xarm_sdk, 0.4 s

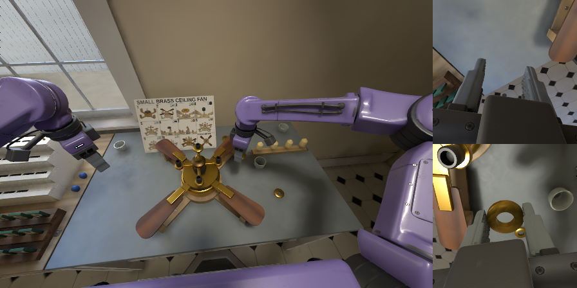R 471 -132 218, 0 -1 -100, 87 -49 0, 45. L 411 328 310, 0 0 -100, -70 -72 0, 49. Base. Camera 129 -7 672, 66 -6 -75, -9 -100 0
right.set_servo_cartesian([470.7, -131.6, 218.4, 180.0, 0.3, 60.8])
right.set_gripper_position(404)
left.set_servo_cartesian([411.2, 328.3, 310.3, -179.8, 0.1, -44.4])
left.set_gripper_position(439)
base.move(0.0, 0.0, 0.0)

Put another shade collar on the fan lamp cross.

right.set_servo_cartesian([466.9, -51.0, 234.0, 180.0, 0.0, 60.9])
right.set_gripper_position(314)
left.set_servo_cartesian([411.1, 328.6, 310.2, -179.8, 0.0, -44.4])
base.move(0.2, 0.0, 0.0)
